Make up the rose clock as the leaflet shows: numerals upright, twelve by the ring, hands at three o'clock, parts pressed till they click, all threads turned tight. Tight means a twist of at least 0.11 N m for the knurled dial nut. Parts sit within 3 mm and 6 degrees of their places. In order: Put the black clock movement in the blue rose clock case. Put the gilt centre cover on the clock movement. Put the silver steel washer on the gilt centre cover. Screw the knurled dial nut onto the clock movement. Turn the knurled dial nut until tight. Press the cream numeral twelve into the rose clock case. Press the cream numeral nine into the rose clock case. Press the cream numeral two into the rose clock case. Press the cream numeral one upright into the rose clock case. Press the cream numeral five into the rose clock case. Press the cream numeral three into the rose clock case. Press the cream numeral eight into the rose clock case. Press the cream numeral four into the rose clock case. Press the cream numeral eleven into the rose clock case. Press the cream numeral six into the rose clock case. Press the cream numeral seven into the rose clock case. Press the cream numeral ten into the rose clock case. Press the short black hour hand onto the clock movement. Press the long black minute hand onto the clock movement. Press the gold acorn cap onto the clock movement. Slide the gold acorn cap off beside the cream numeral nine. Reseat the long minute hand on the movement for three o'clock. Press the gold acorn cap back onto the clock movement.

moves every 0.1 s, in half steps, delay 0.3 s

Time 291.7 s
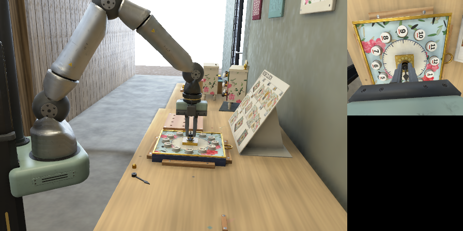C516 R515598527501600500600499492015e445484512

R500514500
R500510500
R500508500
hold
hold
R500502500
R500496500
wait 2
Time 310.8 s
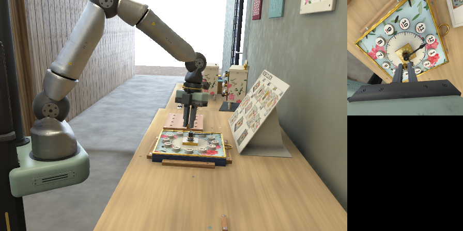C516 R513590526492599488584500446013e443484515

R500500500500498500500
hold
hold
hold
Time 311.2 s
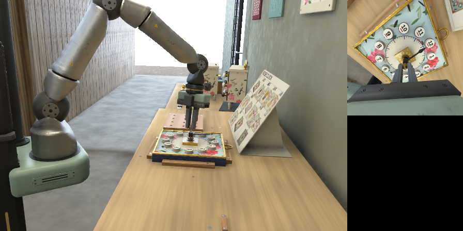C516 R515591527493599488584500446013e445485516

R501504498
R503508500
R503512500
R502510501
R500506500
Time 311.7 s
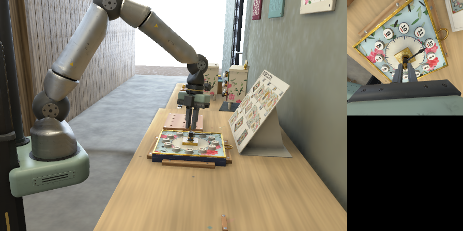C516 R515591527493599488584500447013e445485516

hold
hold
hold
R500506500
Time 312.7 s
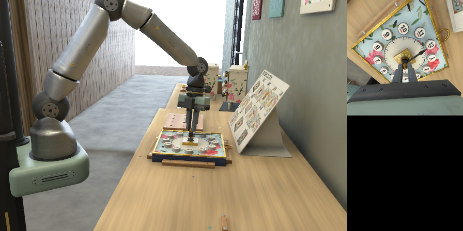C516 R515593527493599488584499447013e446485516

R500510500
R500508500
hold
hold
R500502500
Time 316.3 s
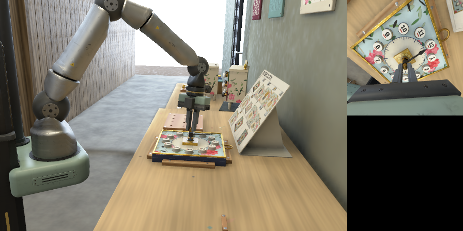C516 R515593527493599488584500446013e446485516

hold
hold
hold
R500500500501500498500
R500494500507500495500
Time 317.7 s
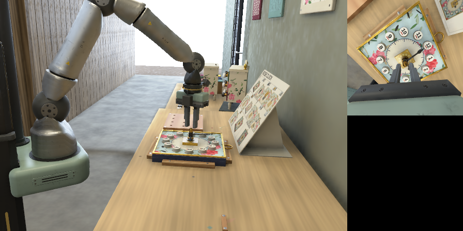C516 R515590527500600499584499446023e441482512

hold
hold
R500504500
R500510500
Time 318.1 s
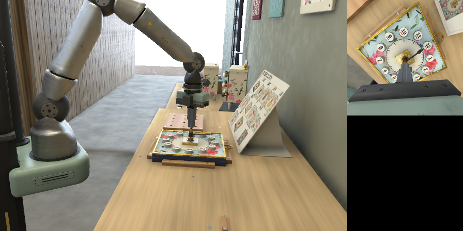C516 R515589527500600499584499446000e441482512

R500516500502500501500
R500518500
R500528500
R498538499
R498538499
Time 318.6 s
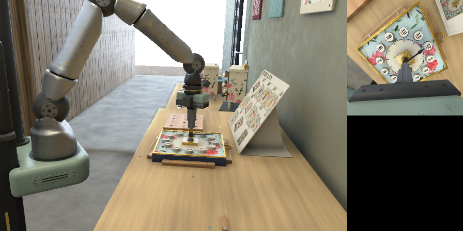C516 R515590527500600500584500446000e442482512

R500534500
R500518500
R500502500
R500496500500500500500
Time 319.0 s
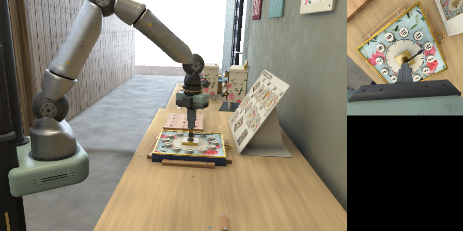C516 R515591527501600500584499446000e442482512

R500492500501500498523
R500492500
hold
hold
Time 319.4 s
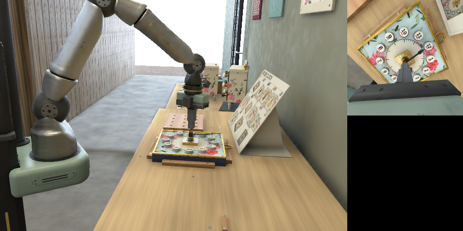C516 R515591527500600500584500446000e441482512

hold
R500508500
R500518500
R500522500
R500520500
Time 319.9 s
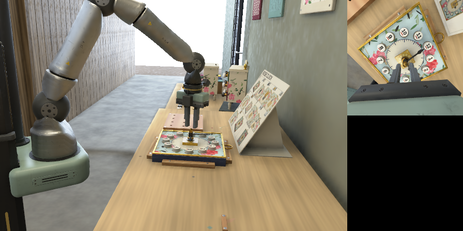C516 R515590527500600500584500446023e441482511

R500512500
hold
R498500499
R498500499500500500477
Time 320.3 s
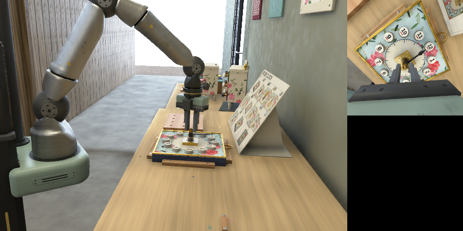C516 R515594527500600500584500446023e443483512

R500500500
hold
hold
hold
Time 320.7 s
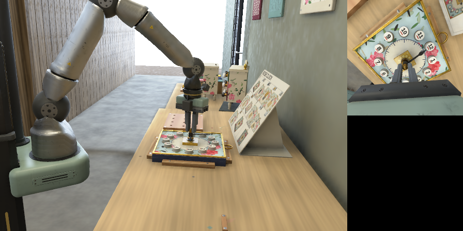C516 R515594527500600500584500446013e443483512

hold
hold
R500498500
R500496500
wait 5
R500496500500500500510
hold
hold
R500500500
R500494500
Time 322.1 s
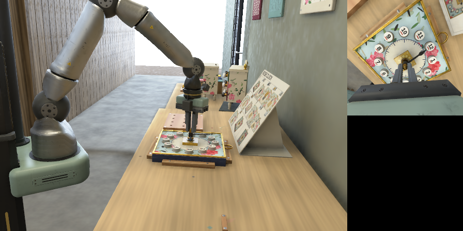C516 R515594527500600500584500447013e443483512

R500482500
R500458500500500500508
R500430500
R500410500500500500529
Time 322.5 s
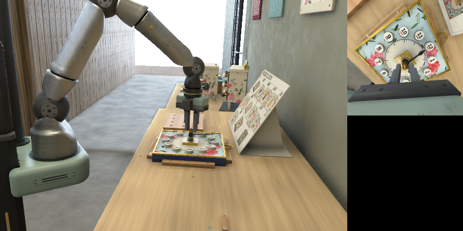C516 R515593527500600500584500447023e442483512

R500406500
R500422500499500502511
R500448500
R500472500500500500500
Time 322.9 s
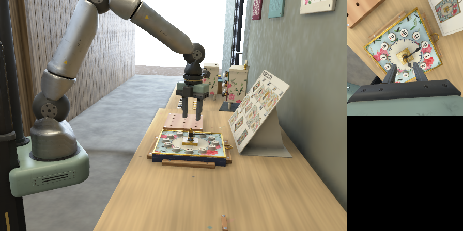C516 R515579527500600500585500447059e436480510

hold
hold
hold
hold
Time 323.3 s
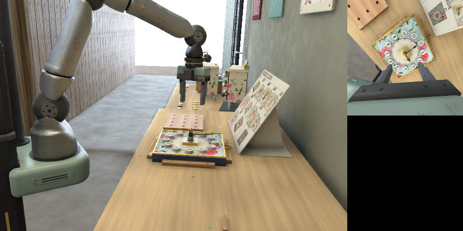C516 R515566527500600500585500447070e432478509

hold
R507512504500494500492
R515526507500486500466
R529548512500472500500
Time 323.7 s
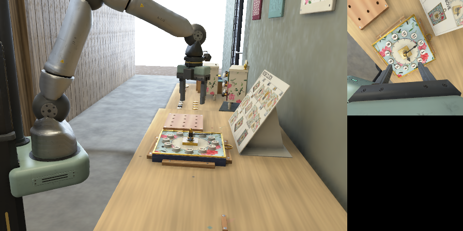C516 R515566527500600500585500447070e432478509

R540568515500460500472
R550586519500454500500
R550590522500452500493
R535580514500464500500
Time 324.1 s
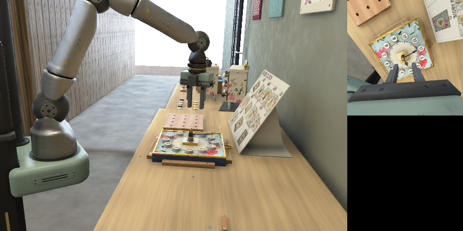C516 R520574529500600500592500460022e437480510

R519566506501482498500
R506548500500494497500
R500534500
R500516500
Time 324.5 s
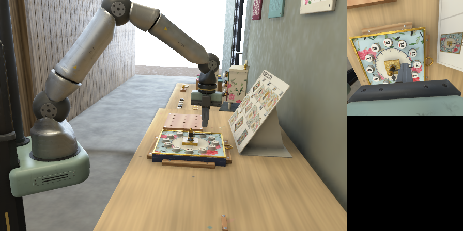C516 R529592533499600500599501489000e452488512

hold
R500500500
hold
hold
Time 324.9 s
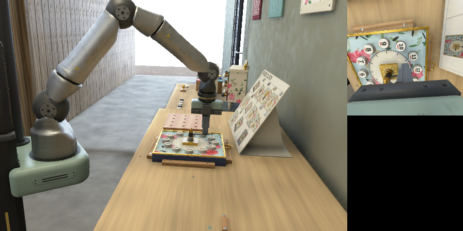C516 R529598532500600499600500491000e455491513

hold
R500500497
R500500494
R501500493
R500500494
R500500494
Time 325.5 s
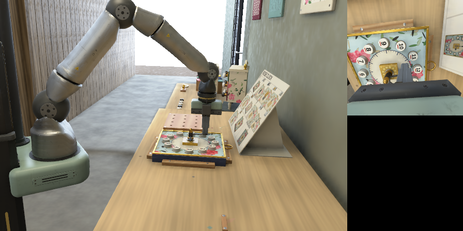C516 R529598532500600499600500490000e455491513

R500500494
hold
hold
hold
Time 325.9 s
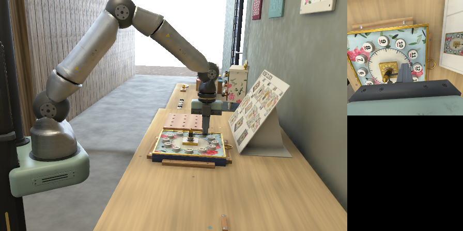C516 R529598531500600500600500490000e455491512

hold
hold
hold
hold
R500500494
hold
R500500494
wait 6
R500500500
R500500503
R499500507
R499500510
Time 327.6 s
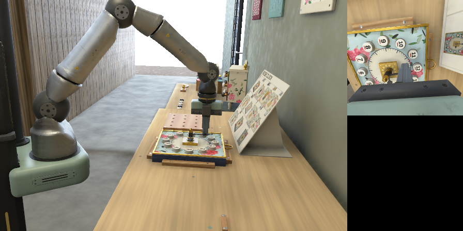C516 R529598531500600500600500490000e455491512

R501500508
hold
hold
hold
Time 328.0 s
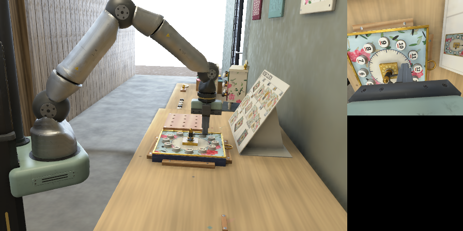C516 R529598532500600500600500490000e455491513

hold
R500488500500500500510
R500474500500500500516
R498456499
R493448496500500500507
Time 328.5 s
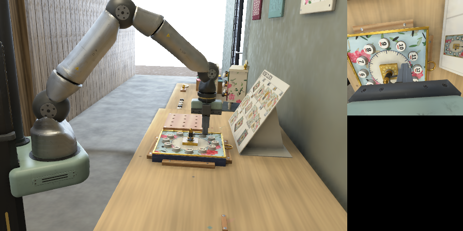C516 R529598532500600499600500490000e455491513

R472462489
R455484482502500501504
R444496479
R444502479
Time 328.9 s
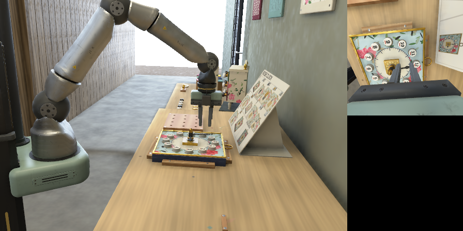C516 R528588532501600500600499490023e451488512

R462514486
R484526494
R496530499
R500526500
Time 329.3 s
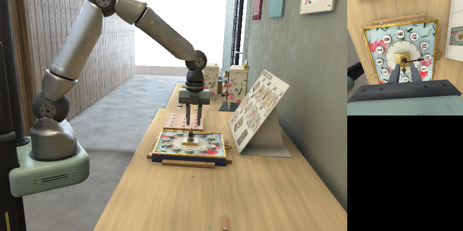C516 R516588527500600500600500490027e442482509

R500516500
hold
hold
R500500500500500500473
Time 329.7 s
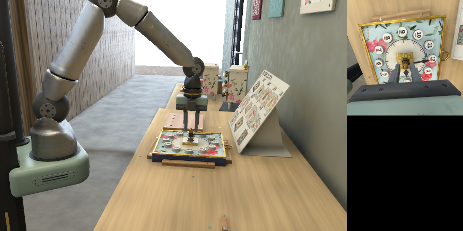C516 R515594527500600500600500490027e443483509

hold
hold
hold
hold
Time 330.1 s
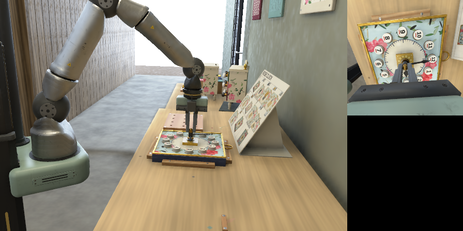C516 R515594527500600500600500490013e444483509

hold
hold
hold
R500494500
R500490500
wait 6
R500488500
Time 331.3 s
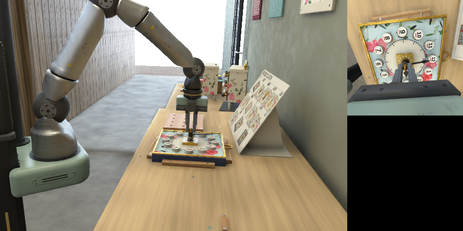C516 R515594527500600500600500490013e443483509

R500484500
hold
hold
hold
hold
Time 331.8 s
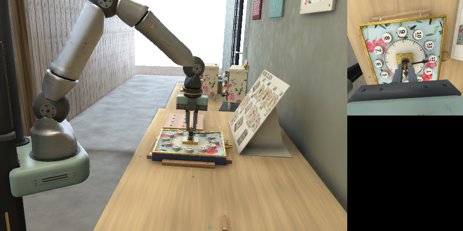C516 R515593527500600500600500490013e443483509

hold
R500496500
R500500500
R500502500
R498500499
hold
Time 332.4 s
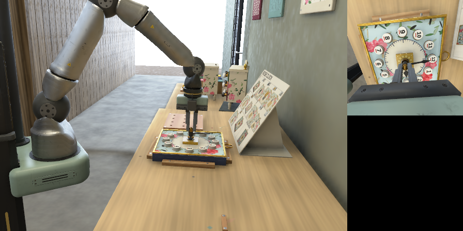C516 R515594527500600500600500490013e443483509

R498500499500500500510
hold
hold
hold
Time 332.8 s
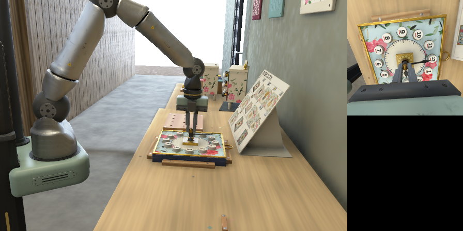C516 R515594527500600500600500490013e444483509

R500498500
R500486500
R500474500498498499500
R500470500497494495500
R503474500492488491500
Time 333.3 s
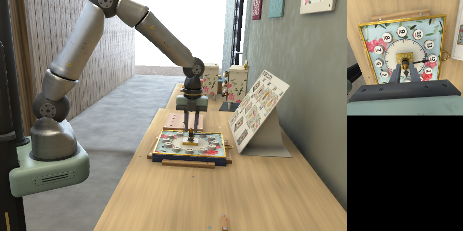C516 R515594527500600500600500490023e443483509

R504486498483474480500
R504496495472460471500
R507498495463452466500
R508500494456448462500
